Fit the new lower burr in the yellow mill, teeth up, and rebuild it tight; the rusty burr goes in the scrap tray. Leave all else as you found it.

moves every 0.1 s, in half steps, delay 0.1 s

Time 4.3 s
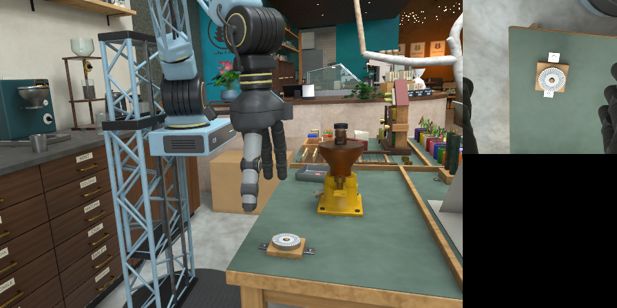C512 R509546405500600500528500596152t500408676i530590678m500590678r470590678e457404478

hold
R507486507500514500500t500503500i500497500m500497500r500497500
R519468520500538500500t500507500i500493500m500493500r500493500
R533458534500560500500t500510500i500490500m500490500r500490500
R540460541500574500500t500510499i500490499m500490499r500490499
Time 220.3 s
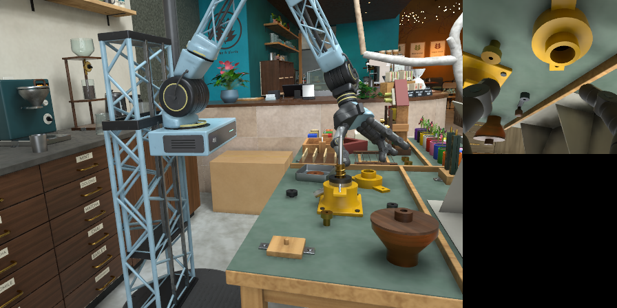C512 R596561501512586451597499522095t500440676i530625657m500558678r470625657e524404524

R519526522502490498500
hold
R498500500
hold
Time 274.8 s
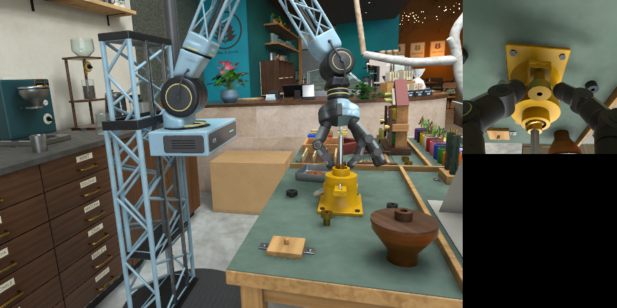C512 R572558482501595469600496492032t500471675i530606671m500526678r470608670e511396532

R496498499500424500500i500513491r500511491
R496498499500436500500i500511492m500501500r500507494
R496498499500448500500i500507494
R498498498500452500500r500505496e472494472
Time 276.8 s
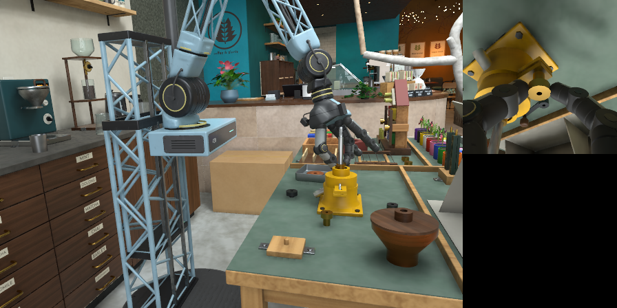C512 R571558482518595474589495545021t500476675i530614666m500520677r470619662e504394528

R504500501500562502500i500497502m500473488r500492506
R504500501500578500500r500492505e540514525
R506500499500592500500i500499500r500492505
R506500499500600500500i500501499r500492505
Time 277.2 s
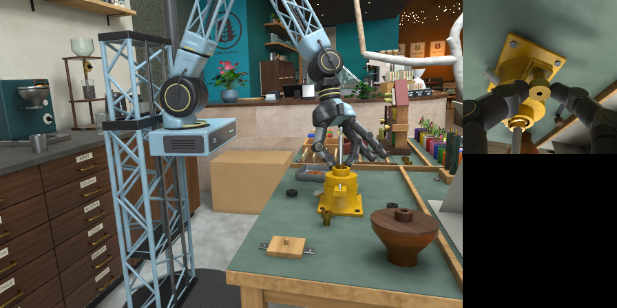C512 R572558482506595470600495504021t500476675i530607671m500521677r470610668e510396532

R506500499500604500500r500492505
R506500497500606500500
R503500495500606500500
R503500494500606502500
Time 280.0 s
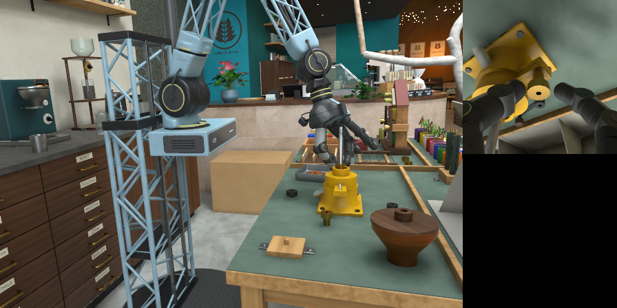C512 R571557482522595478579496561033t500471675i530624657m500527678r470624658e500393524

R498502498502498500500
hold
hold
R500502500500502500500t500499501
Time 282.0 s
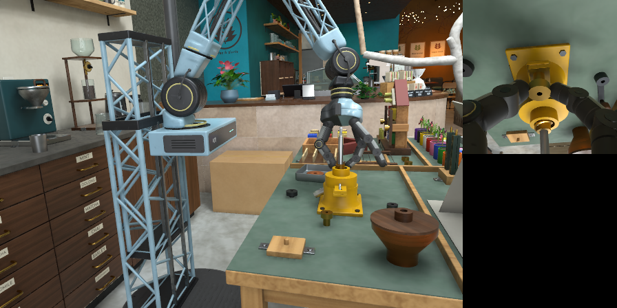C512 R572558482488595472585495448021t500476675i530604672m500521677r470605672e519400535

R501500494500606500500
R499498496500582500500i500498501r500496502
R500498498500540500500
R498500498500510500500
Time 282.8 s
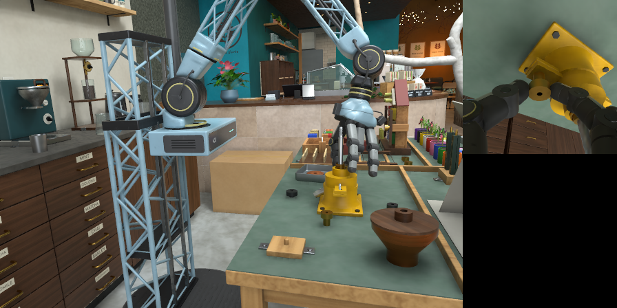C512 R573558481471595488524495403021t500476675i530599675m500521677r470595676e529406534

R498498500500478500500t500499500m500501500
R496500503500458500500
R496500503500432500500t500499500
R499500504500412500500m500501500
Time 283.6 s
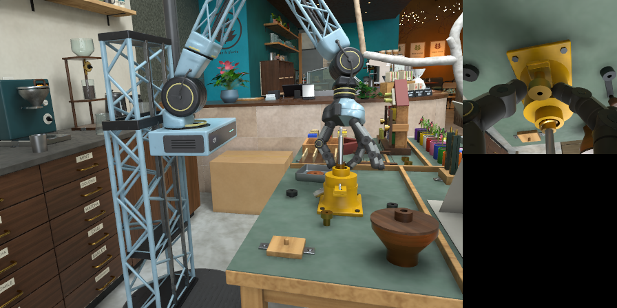C512 R572558482493595469593496464031t500471676i530599675m500526678r470596676e516398535

R496500501502412500500i500519487r500522486
R495500497500420500500i500516489m500501500r500519487
R496498499500430498500i500512491r500513490
R496498499500442500500i500508494r500508493
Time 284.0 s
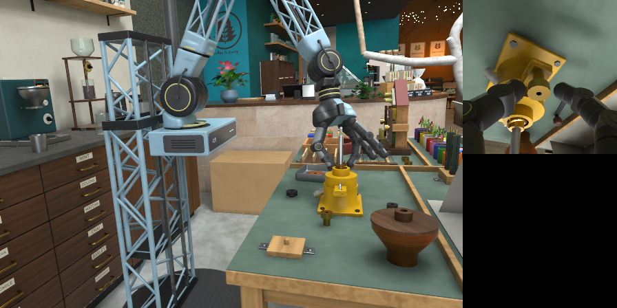C512 R572558482510595470598496521033t500471676i530616664m500527678r470616664e508395531

R495498497500450500500t500499500i500505496r500504496
R498498498502452500500r500502498e469496466
R498496498502460500500r500505496
R500498498500476500500
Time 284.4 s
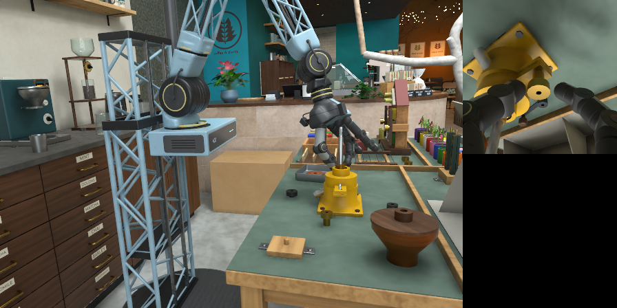C512 R571557482521595477582496558033t500471675i530624658m500527678r470620661e501393525

Rr500503497
hold
hold
hold
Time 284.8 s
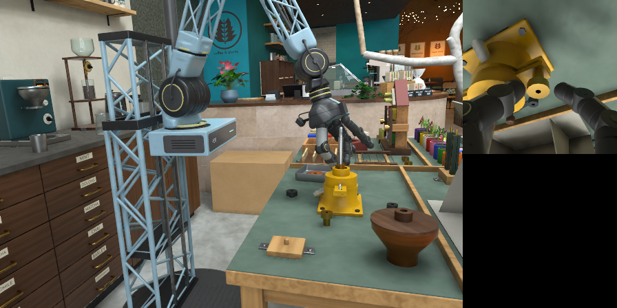C512 R571557482523595479575496566033t500471675i530624658m500527678r470624657e499393522

R500502500502502500500t500499501m500499500
R500504500t500503501m500496500
R498504498500504500500t500506501m500495500
R500506500500506500500t500504500m500495500
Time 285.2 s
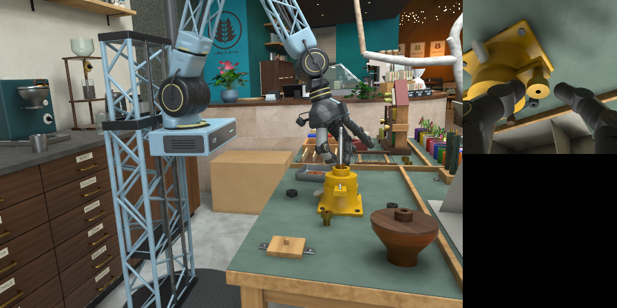C512 R571557482523595479576496565030t500472676i530624658m500525678r470624657e500393523

R502504500500508500500t500505500m500495500
R502502500500512500500t500499500m500495500
R502500502500528498500t500507498i500499501m500490496r500498502
R502500502500542498500t500514495i500495504m500479491r500493506e522504527
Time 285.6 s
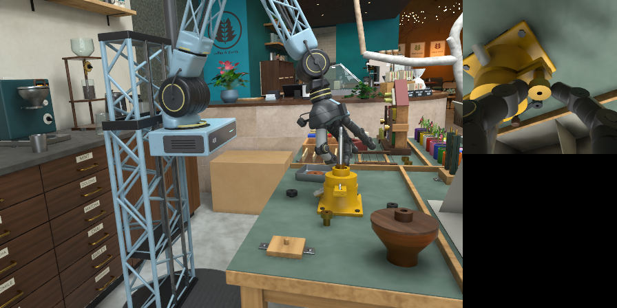C512 R571558482521595478581496559024t500474676i530624658m500522679r470624657e503394526

R502500502500550500500t500518493i500491507m500475488
R502500500500552500500t500520492i500492507m500474488r500492506
R504498501500564500500t500518493i500492506r500492506e532510528
R504498499500580500500i500492506r500492506
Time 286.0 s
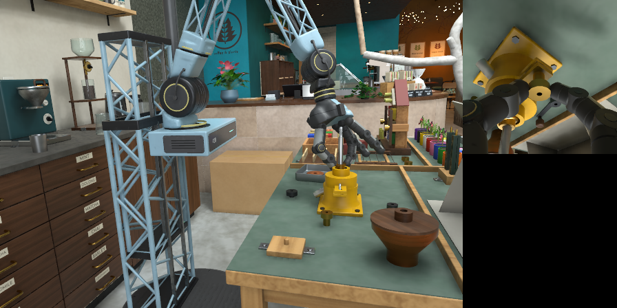C512 R572558482514595472595495530021t500476675i530617664m500520677r470617663e507395530

R506498499500594500500i500492505r500492505
R506498499500602502500i500492505r500492505
R506498497500604502500i500493504r500492505
R504498497500604500500i500493504r500492505
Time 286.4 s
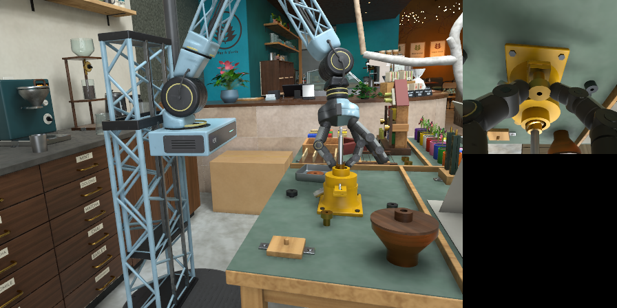C512 R572558482490595471590496456021t500476675i530606671m500520677r470607670e519400536

R503498495498606500500i500494503r500492504
R501498494500606500500
R501498496500582500500i500496502
R500498498500540500500i500496502r500496501
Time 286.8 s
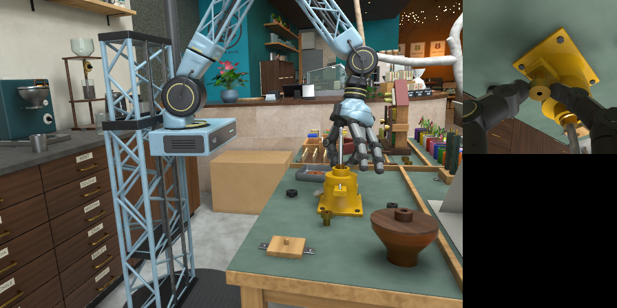C512 R573558481473595486534495406021t500476675i530600674m500520677r470598675e528406535

hold
Rt500516494i500497501m500477490
Rt500510497i500497501m500485495r500499501
Rt500505499i500499500m500492498
R498498500500496500500t500501500i500502499m500499500r500501500
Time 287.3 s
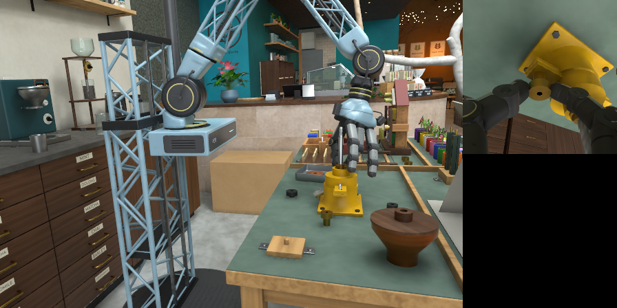C512 R573558481471595488524495403021t500476675i530594676m500521678r470594676e529406535

R498498500500486500500t500500499m500500499
R498500502500470500500t500500499m500500499r500500499
R498500502500446500500t500499499i500501500m500500499
R498500502500420500500t500499500i500502499m500501500r500502499
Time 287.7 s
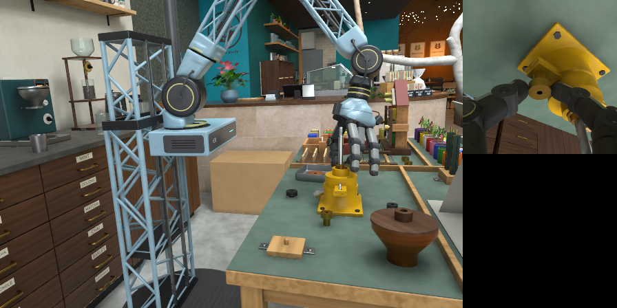C512 R572558481473595484540495408025t500475675i530596676m500523678r470594676e527405535

R497500505500406500500t500496500m500503500
R494498503500400500500
R494498503500400500500i500503499r500502499
R494500503500402500500t500499500i500513492m500502500r500514492
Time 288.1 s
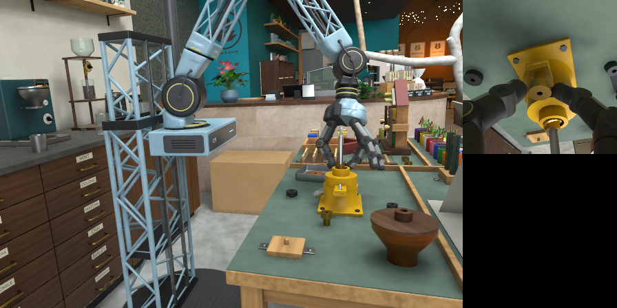C512 R572558482490595471589496455031t500471675i530598675m500526678r470597675e517399536

R496500503500406500500i500516490r500517490
R496500501500416498500i500516489r500516490
R496498499500424498500i500513491r500512492
R496498499500434500500i500510493r500509493
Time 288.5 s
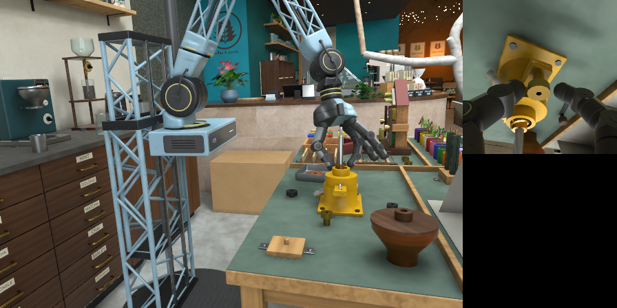C512 R572558482510595471598496520033t500471675i530615664m500527678r470613665e507395531

R498498498500446500500i500507494r500508494
R496498499500454500500r500506495
R498498498500454500500i500502498r500504497e471496468
R498498498502468500500
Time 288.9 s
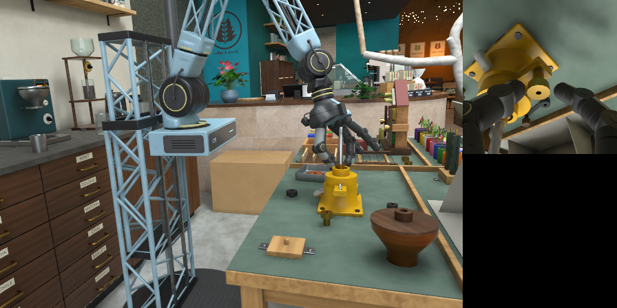C512 R571557482521595477582496558033t500471675i530623658m500527678r470623658e501393524

R500500498502486500500
R500500498
Rt500499501
Rr500501500
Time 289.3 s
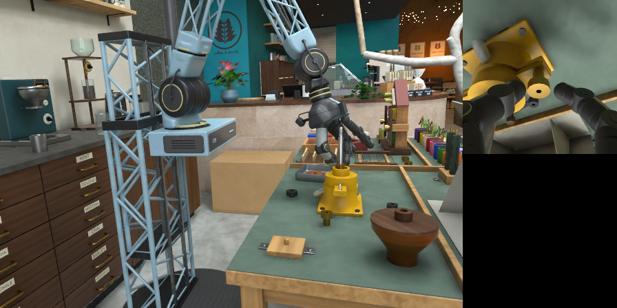C512 R571557482524595480575496566033t500471675i530625657m500527678r470624657e499393522

R500502500500502500500t500503500m500497500
R500504500t500504500m500496500
R500506500500502500500t500505500
R500504500500504500500t500504500m500496500
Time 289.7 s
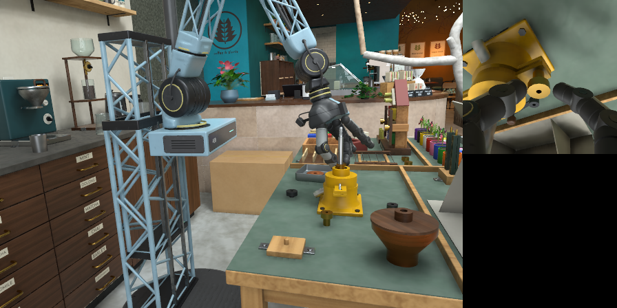C512 R571557482523595479576496565027t500474675i530625657m500524678r470624658e500393522

R500504502500508500500t500498500m500496500
R502500502500510500500m500496500
R502500502500522500500t500505499i500499501m500494498r500500499
R502500500500538500500t500514496i500493506m500485494r500497502
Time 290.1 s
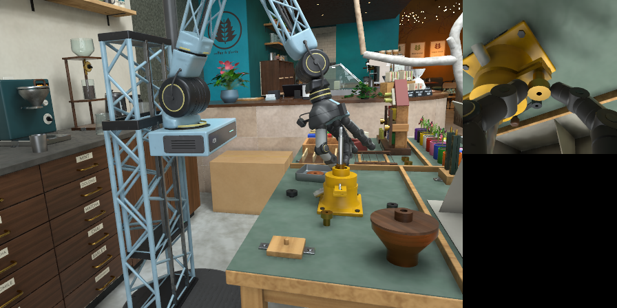C512 R571558482522595478579496562025t500473676i530625657m500522678r470624658e501394524

R502500502500548500500t500520493m500475489r500494505e524504527
R502500502500552500500t500520493i500492506m500474489r500493505
R504500499500560500500i500492506m500474489r500494504
R504498501500574500500i500492506m500473488r500496503
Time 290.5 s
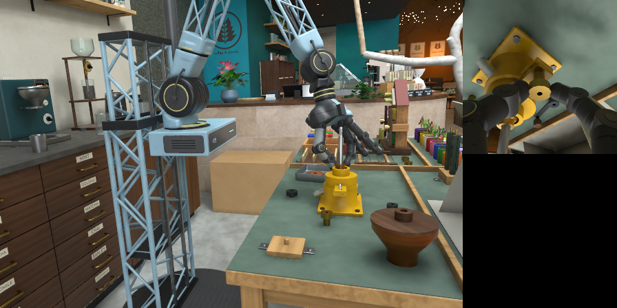C512 R571558482513595472596495528021t500477675i530617663m500521677r470612668e508395531

R506498499500586500500i500492505r500499500
R506500499498596500500i500492505
R506498497498602500500i500492505r500501499
R505498495500606500500i500492505
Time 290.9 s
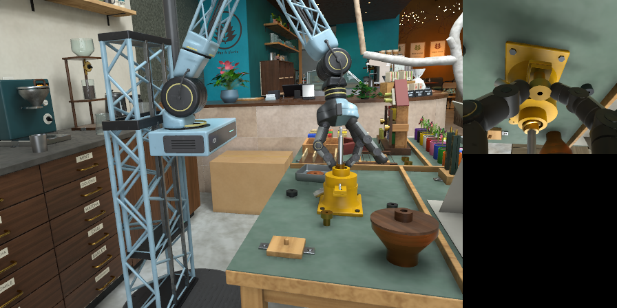C512 R572558482493595470593495464021t500477675i530607670m500521677r470604673e518400537

R503498495500606500500i500492505
R503498495500606500500
R501498494500596500500e538526483
R499498496500558500500
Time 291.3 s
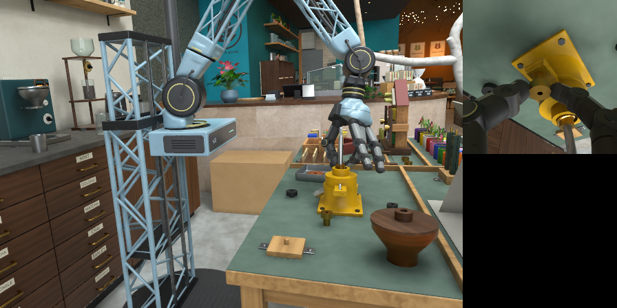C512 R573558482474595483540495409021t500477675i530599675m500521677r470603673e528406536

R498498498500520500500
hold
hold
R498498498500496500500t500513495m500480492r500503498
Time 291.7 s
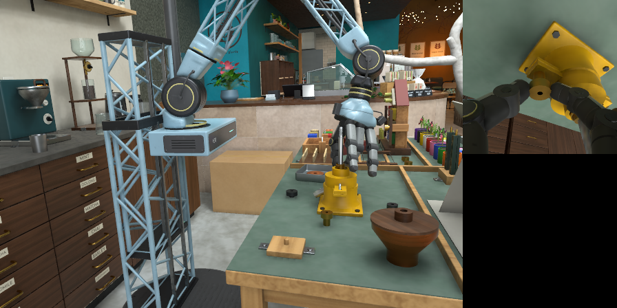C512 R573558481471595488523495403021t500477675i530598676m500521677r470603673e529406535

R498498500500490500500t500504499m500494498r500501499
R498498500500476500500t500499500m500501500r500501500
R496500501500458500500
R496500503500432500500t500499500
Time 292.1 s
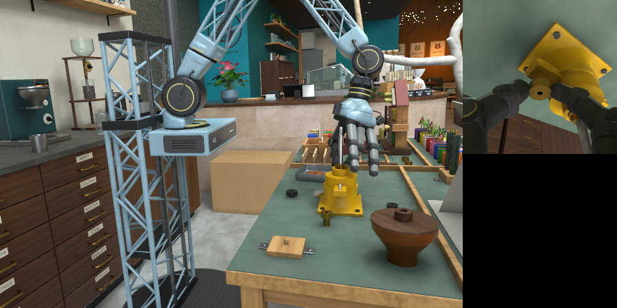C512 R573558481473595485535495406024t500475676i530598676m500523678r470602674e527405536

R497500505500410500500m500501500
R497498505500400500500t500497500i500503498m500503500r500502499
R496500503500400500500t500496500m500504500
R496500503500400500500t500497500i500505498r500503498
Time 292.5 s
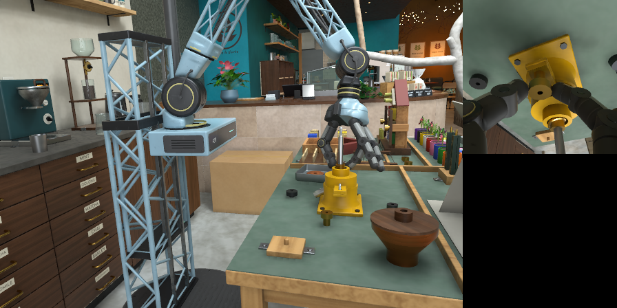C512 R572558482487595472585496447028t500473676i530599675m500525678r470605672e518400536

R494500501500402500500i500514492r500510493
R494498501500412498500t500499500i500514491r500512491
R496500501500422498500i500514489r500510493
R496500501500430500500r500512491
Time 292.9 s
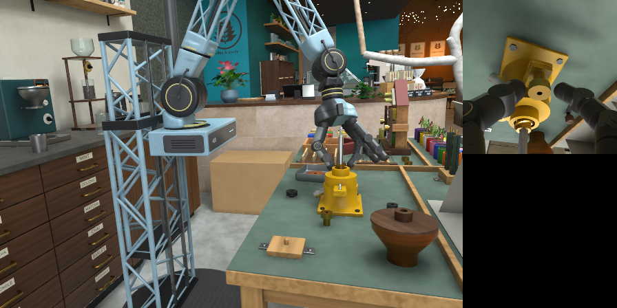C512 R572558482508595470599495513033t500471676i530612667m500527678r470613667e509395532

R496498499500442500500i500508493
R497496496500452500500i500507495r500508493
R498498498500454500500e472494470
R498498498502458500500r500504496e474496471
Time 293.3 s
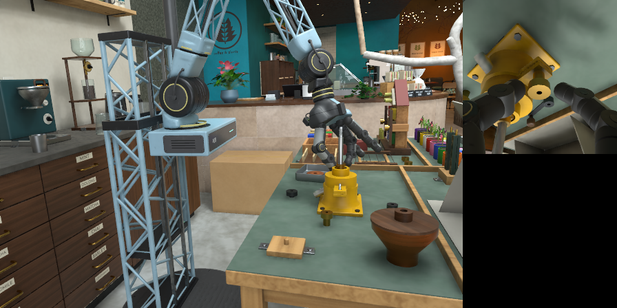C512 R572557482520595475585496553033t500471676i530617664m500527678r470621660e502393526

R498498498502474500500i500506494r500504496
Rr500505496
Rt500499500r500503497
Rr500503497
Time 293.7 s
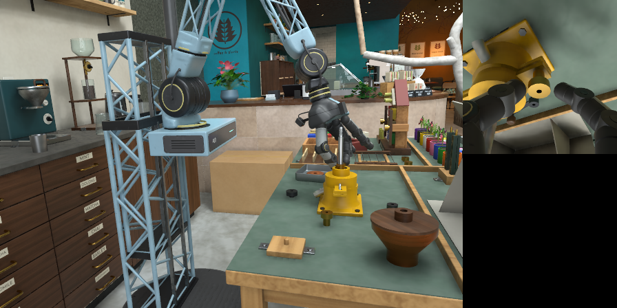C512 R571557482524595480575496566033t500471676i530622659m500527678r470622660e499393523

hold
Rt500498500
R500502500t500503500m500497500
R500504498t500504500m500495500
R500504500500502500500
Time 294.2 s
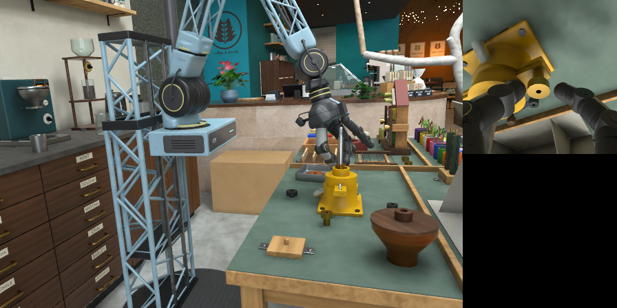C512 R571557482523595480575496566031t500472675i530624657m500526678r470625657e500393523

R500504500500504500500t500504500m500495500
R502504500500506500500t500498500m500495500
R502500500500510500500t500499500m500499500
R502500502500520500500t500506498i500498502m500489496r500497503
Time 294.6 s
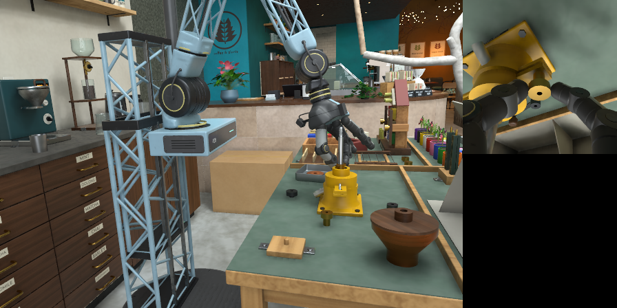C512 R571558482523595479577496564024t500475675i530624657m500522678r470625657e501394524

R502500500500536500500t500515495i500496504m500480491r500493506e520502526
R502500502500546500500t500520493i500493506m500472487r500493506e521504523
R502500500500550500500i500492506m500474488r500492506
R502498500500556500500i500492506m500473488r500492506
